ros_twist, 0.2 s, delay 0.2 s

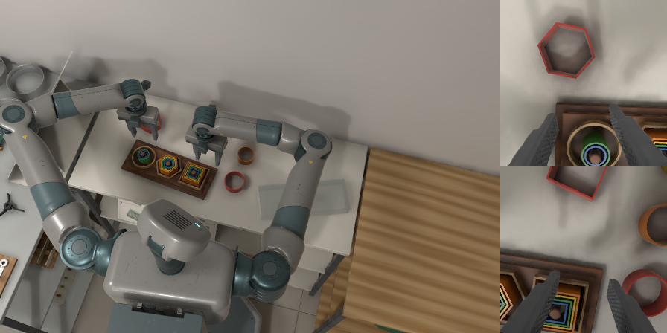R 520 6 83, -1 0 -100, -21 -98 0, 62. L 583 245 77, -1 0 -100, -4 -100 0, 67. Base. Camera -227 -184 1633, 43 2 -90, 14 -99 4

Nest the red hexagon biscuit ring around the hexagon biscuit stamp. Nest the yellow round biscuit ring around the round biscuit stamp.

right_twist: {linear: {x: 0.173, y: -0.162, z: -0.026}, angular: {x: 0.00, y: 0.02, z: 0.02}}
right_gripper: {position: 0.062}
left_twist: {linear: {x: 0.106, y: 0.010, z: -0.029}, angular: {x: -0.01, y: 0.02, z: 0.20}}
left_gripper: {position: 0.082}
cmd_vel: {linear: {x: 0.000, y: 0.000}, angular: {z: 0.00}}
